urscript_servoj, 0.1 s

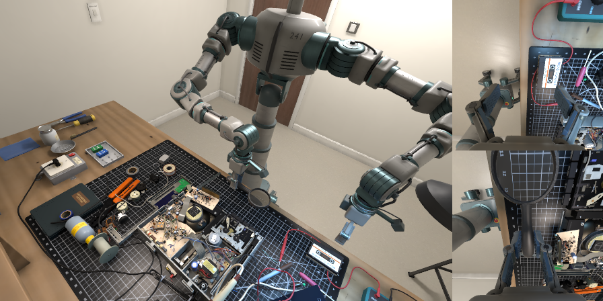R joints 56 6 -82 88 56 -92 -6, 394 71 86, -1 -1 -100, 100 -9 -1, 23. L joints 74 78 -101 105 77 -67 -66, 381 454 107, -1 4 -100, 99 -13 -1, 96. Torso joints 476. Base. Camera 915 268 710, -68 -34 -65, -52 85 10
servoj([0.9771, 0.1037, -1.4327, 1.5370, 0.9825, -1.6123, -0.1053]) # right
rq_move(193) # right
servoj([1.2917, 1.3537, -1.7646, 1.8380, 1.3368, -1.1615, -1.1503]) # left
rq_move(0) # left
set_torso([0.476])
set_base([0.000, 0.000, 0.0000])

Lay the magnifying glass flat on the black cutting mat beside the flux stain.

servoj([0.9509, 0.0212, -1.4467, 1.3600, 0.9442, -1.5229, -0.1525]) # right
rq_move(215) # right
servoj([1.2923, 1.3532, -1.7643, 1.8404, 1.3359, -1.1630, -1.1476]) # left
set_base([0.000, 0.000, 0.0001])
